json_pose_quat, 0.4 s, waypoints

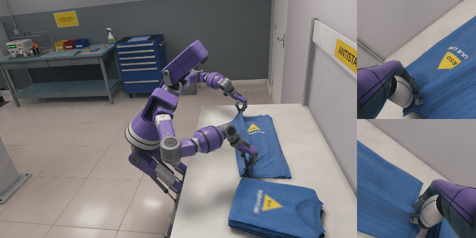R 521 -306 79, -1 0 -100, 100 -1 -1, 0, tips 15 37 124, 21 51 126, 6 50 125, -12 47 122. L 492 278 79, -1 0 -100, -100 0 1, 0, tips 15 -36 125, 22 -51 126, 3 -51 125, -13 -48 122. Base. Camera 466 -1424 939, -22 86 -46, 98 18 -11
{"right": {"position": [0.521, -0.306, 0.079], "rotation": [0.003, -0.709, -0.705, 0.002], "gripper": 0.000, "thumb": [0.015, 0.037, 0.124], "index": [0.021, 0.051, 0.126], "middle": [0.006, 0.050, 0.125], "ring": [-0.012, 0.047, 0.122]}, "left": {"position": [0.492, 0.278, 0.079], "rotation": [0.004, 0.706, -0.708, -0.003], "gripper": 0.000, "thumb": [0.015, -0.036, 0.125], "index": [0.022, -0.051, 0.126], "middle": [0.003, -0.051, 0.125], "ring": [-0.013, -0.048, 0.122]}, "base": [0.000, 0.000, 0.000]}

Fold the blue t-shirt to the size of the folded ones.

{"right": {"position": [0.545, -0.306, 0.103], "rotation": [0.002, -0.709, -0.705, 0.002], "thumb": [0.021, 0.080, 0.098], "index": [0.018, 0.023, 0.111], "middle": [0.005, 0.037, 0.118]}, "left": {"position": [0.516, 0.278, 0.102], "rotation": [0.003, 0.707, -0.708, -0.003], "thumb": [0.022, -0.081, 0.098], "index": [0.017, -0.023, 0.111], "middle": [0.005, -0.038, 0.118], "ring": [-0.013, -0.047, 0.122]}}
